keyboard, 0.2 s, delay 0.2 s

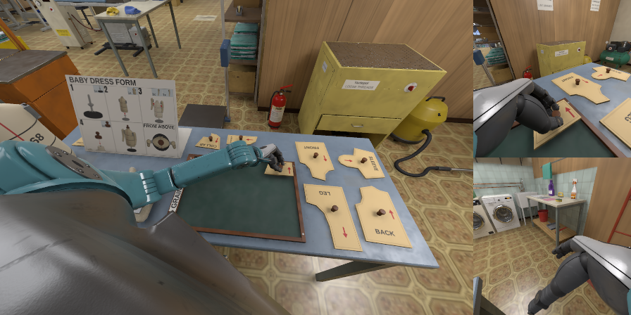R 386 477 -86, 53 75 40, 54 6 -84, 96, tips 15 -12 123, 21 106 124, 4 106 125. L 163 522 389, 59 79 -15, -28 3 -96, 11, tips 15 -32 124, 21 -60 125, 4 -57 126. Base. Head 38 50. Camera 566, 0 77 64, 100 0 0

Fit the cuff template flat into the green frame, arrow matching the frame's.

L> f4 x11
